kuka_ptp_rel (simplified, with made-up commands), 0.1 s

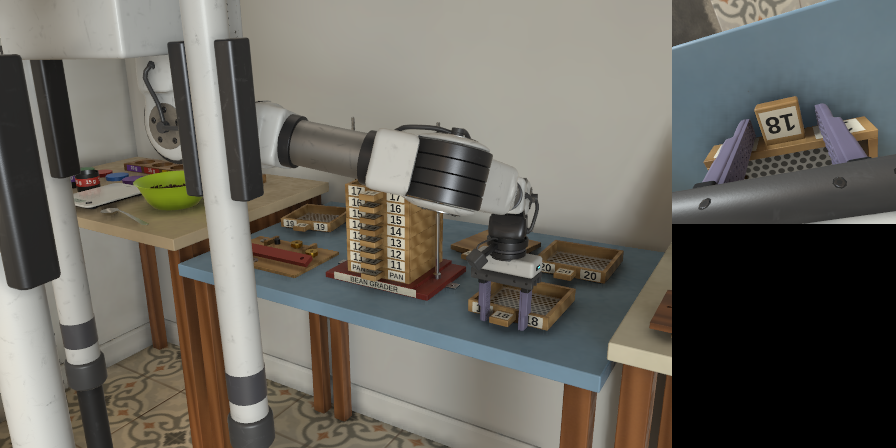R joints 89 83 -109 96 81 -73 16, 617 -335 16, -2 0 -100, 11 99 0, 60. Torso joints 671. Base. Camera -428 -625 535, 82 49 -30, 51 -86 -4

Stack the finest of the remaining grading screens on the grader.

GRIP(23.0)
